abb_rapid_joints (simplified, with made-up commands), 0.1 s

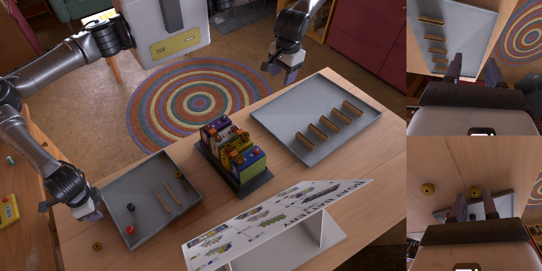R joints 106 72 -123 96 -87 72 -64, 481 -495 48, 0 0 -100, -100 7 0, 33. L joints 111 48 -103 116 -76 87 -19, 457 206 208, 0 0 -100, -100 -9 0, 47. Torso joints 479. Base. Camera 954 -294 799, -57 23 -79, 48 87 -10
T_ROB_R: MoveAbsJ [106.0,71.8,-123.0,95.6,-86.8,71.7,-64.0], v10, fine, tool0;
T_ROB_R: g_MoveTo 33.2;
T_ROB_L: MoveAbsJ [111.5,47.9,-102.7,116.0,-75.7,86.8,-18.7], v10, fine, tool0;
T_ROB_L: g_MoveTo 46.8;
Set_torso [478.9];
Set_base [0.0,0.0,0.0];

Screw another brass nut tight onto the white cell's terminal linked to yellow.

T_ROB_R: MoveAbsJ [105.1,71.5,-123.1,95.4,-87.0,70.8,-63.9], v40, fine, tool0;
Set_base [0.1,0.0,0.0];
